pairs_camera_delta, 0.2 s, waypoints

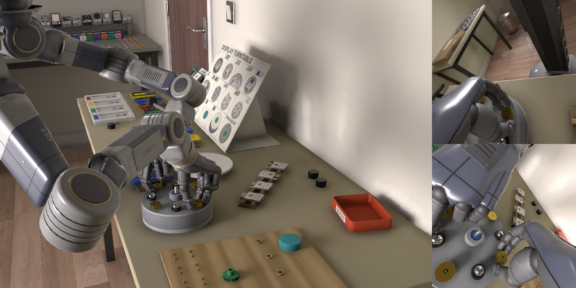R -44 127 1145, 2 93 36, 58 -30 75, 23, tips 16 28 124, 24 68 125, 6 65 124, -10 42 56, -22 42 51. L -140 97 1228, 2 93 36, 59 -30 75, 26, tips 16 -26 124, 24 -68 125, 6 -66 124, -10 -42 58, -22 -41 53. Base. Camera 596, -2 -93 -36

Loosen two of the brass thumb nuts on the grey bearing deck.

R: position x=+2 y=+0 z=-1 rotation rx=+0.4 ry=+15.4 rz=+5.8 grip=+1 thumb thumb_x=+0 thumb_y=+0 thumb_z=+0 index index_x=+0 index_y=+0 index_z=+0 middle middle_x=+0 middle_y=+0 middle_z=+0 ring ring_x=+0 ring_y=+0 ring_z=+0 little little_x=+1 little_y=+0 little_z=+0 | L: position x=+1 y=+0 z=-1 rotation rx=+0.4 ry=+14.6 rz=+5.7 grip=+1 thumb thumb_x=-1 thumb_y=+1 thumb_z=+0 index index_x=+0 index_y=+0 index_z=+0 middle middle_x=+0 middle_y=+0 middle_z=+0 ring ring_x=+0 ring_y=+0 ring_z=+1 little little_x=+1 little_y=+0 little_z=+1 | base forward=+0 left=+0 turn_left=+0.0
